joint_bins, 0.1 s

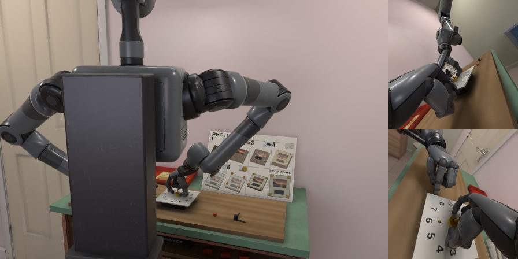R joints 72 58 -123 117 -11 -27 95, 406 -60 874, 1 -1 -100, 63 78 0, 19, tips 17 22 107, 26 70 109, 6 44 75, -13 40 66. L joints 26 62 -85 108 27 23 9, 378 35 873, 16 -60 -79, -20 76 -62, 0, tips 23 -44 81, 23 -47 124, 6 -44 75, -13 -40 66. Torso joints 774. Base. Camera -789 -277 1406, 97 12 -21, 13 -99 1

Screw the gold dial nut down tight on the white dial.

134 124 126 114 121 166 108 49 128 128 128 128 128 128 128 128 128 128 128 128 128 128 128 128 128 128 128 0 128 128 128 128 128 128 128 128 128 128 128 128 128 128 128 128
